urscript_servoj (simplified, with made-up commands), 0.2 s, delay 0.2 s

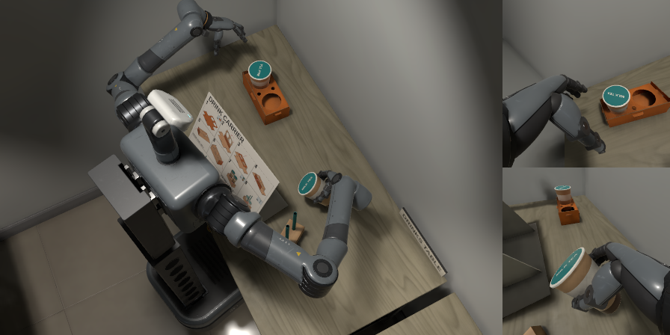R joints 28 87 -46 116 119 -49 -10, 429 -238 96, -47 32 -82, 75 64 -18, 70, tips 16 3 123, 28 91 125, 6 89 124, -16 87 121. L joints 5 52 13 118 65 -82 18, 531 363 231, -3 -26 -96, -99 11 0, 96, tips 17 13 122, 29 -106 123, 6 -107 124, -18 -107 121. Torso joints 699. Base. Camera -148 -685 1792, 24 35 -90, 77 -64 -4
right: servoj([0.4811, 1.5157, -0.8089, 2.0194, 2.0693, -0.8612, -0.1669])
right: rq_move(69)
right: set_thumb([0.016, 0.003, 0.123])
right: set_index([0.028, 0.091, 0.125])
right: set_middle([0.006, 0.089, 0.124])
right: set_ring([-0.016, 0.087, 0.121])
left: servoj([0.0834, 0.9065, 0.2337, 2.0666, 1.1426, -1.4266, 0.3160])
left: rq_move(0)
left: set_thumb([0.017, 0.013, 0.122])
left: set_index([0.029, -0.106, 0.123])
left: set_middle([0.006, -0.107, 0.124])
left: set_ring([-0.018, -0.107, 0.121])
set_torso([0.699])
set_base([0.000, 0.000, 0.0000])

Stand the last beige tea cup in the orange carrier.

right: servoj([0.4670, 1.4426, -0.7750, 1.8808, 2.2899, -0.9089, -0.2557])
right: rq_move(109)
right: set_thumb([0.019, 0.022, 0.123])
right: set_index([0.027, 0.080, 0.126])
right: set_middle([0.006, 0.083, 0.124])
right: set_ring([-0.016, 0.085, 0.121])
left: servoj([0.0824, 0.9068, 0.2358, 2.0675, 1.1439, -1.4273, 0.3156])
left: set_ring([-0.017, -0.107, 0.121])
set_base([0.000, 0.000, -0.0003])
